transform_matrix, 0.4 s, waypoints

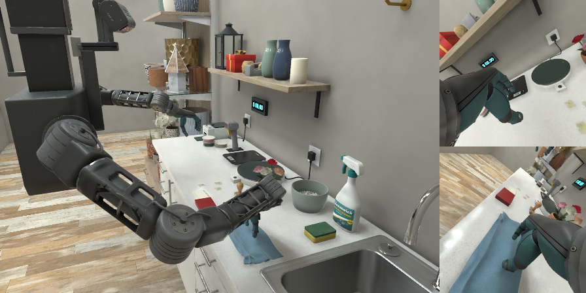R 560 -197 956, 0 0 -100, 9 100 0, 36, tips 15 11 124, 15 80 125, 6 43 74, -10 40 66. L 522 380 1155, 26 5 -96, -95 -18 -26, 52, tips 15 -13 124, 21 -80 126, 4 -80 126, -13 -81 121. Base. Camera 134 -1006 1571, 34 88 -33, 93 -36 0
right matrix: -0.996 0.087 0.001 0.560 0.087 0.996 0.001 -0.197 -0.001 0.001 -1.000 0.956; gripper: 0.036; thumb: 0.015 0.011 0.124; index: 0.015 0.080 0.125; middle: 0.006 0.043 0.074; ring: -0.010 0.040 0.066
left matrix: 0.182 -0.948 0.260 0.522 -0.983 -0.176 0.048 0.380 0.001 -0.265 -0.964 1.155; gripper: 0.052; thumb: 0.015 -0.013 0.124; index: 0.021 -0.080 0.126; middle: 0.004 -0.080 0.126; ring: -0.013 -0.081 0.121
base: 0.000 0.000 0.000

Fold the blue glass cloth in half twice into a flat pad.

right matrix: -1.000 -0.001 0.001 0.559 -0.001 1.000 0.002 -0.193 -0.001 0.002 -1.000 0.927; gripper: 0.032; thumb: 0.015 0.013 0.124; index: 0.015 0.080 0.126; middle: 0.006 0.043 0.075; ring: -0.010 0.040 0.065
left matrix: 0.182 -0.948 0.260 0.522 -0.983 -0.176 0.047 0.380 0.001 -0.265 -0.964 1.155; middle: 0.004 -0.081 0.125
